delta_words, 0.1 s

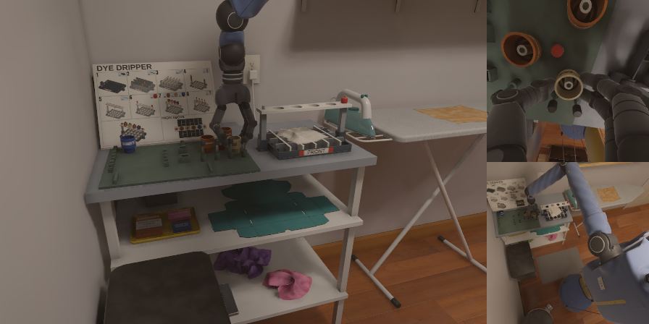R -32 343 997, 1 100 0, 91 -1 42, 37, tips 0 -30 176, 15 29 178, -15 28 178. Base. Camera 402, 0 39 92, 100 0 0

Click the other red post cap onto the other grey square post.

R up 18 close 15t500511496i500491497m500491497
